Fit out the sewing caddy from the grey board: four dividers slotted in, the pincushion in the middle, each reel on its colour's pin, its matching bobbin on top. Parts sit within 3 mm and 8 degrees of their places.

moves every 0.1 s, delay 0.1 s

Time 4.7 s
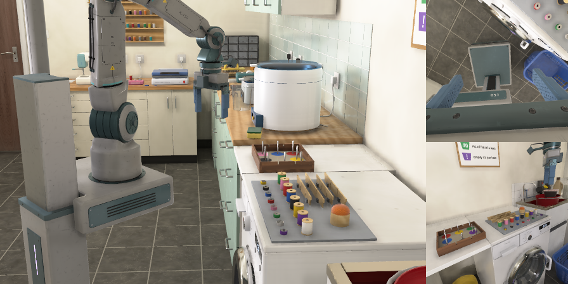C515 R498580633501600500571499429110e433482588

B483498582
B483498578
B484499574
B485499569
B487499565
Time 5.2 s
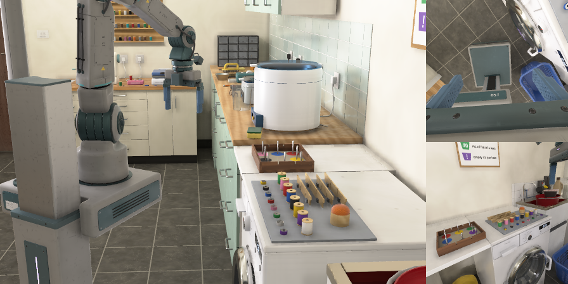C515 R476580647501600500588499453110e426482585

B488499560
B489499554
R501500500 B490499547
B492499540
B494499532
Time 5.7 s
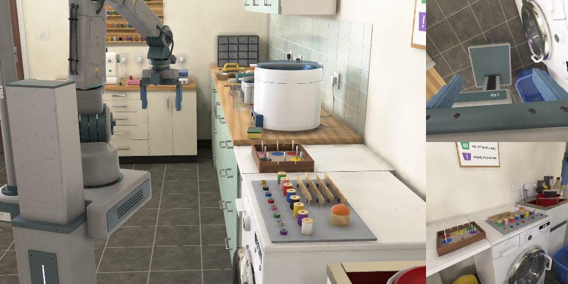C515 R458580653501600500596499472110e422482582

B495499524
B497499516
R501500499 B498499509
B503499506
B514499510
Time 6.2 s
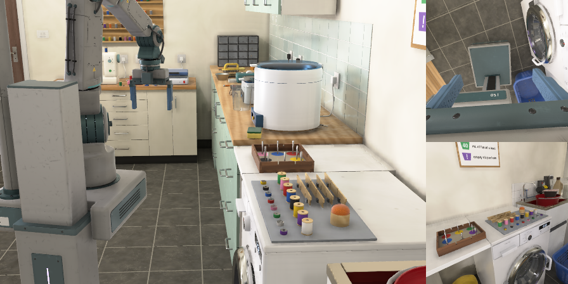C515 R451580654501600500598499480110e421482580

B528500519
B541501533
B551502543
R499500501 B559502547
B564503549
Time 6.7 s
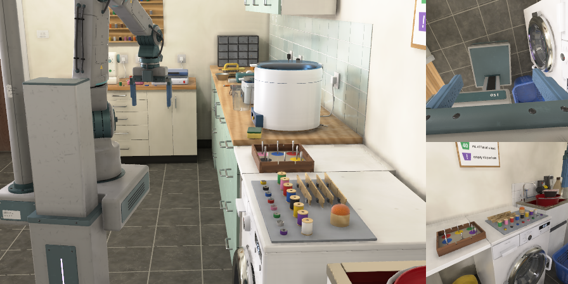C515 R449580671501600501599499486110e423482596

B566504551
B564504549
B558503543
B550503535
B539502528
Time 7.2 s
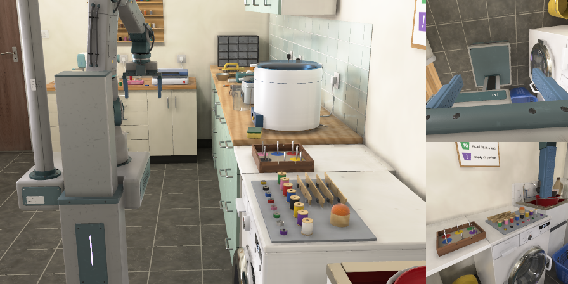C515 R436580709501600500600499502110e424482630

B526502518
B512501506
B503501497
R501499498 B501501488
B503501480
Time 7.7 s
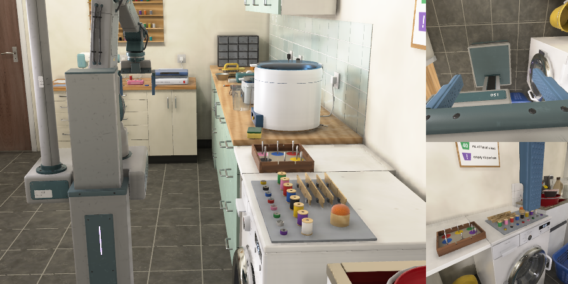C515 R430580722501600500600499508110e422482642

B505501471
B506501464
B508501457
R501500500 B510501451
B511501443
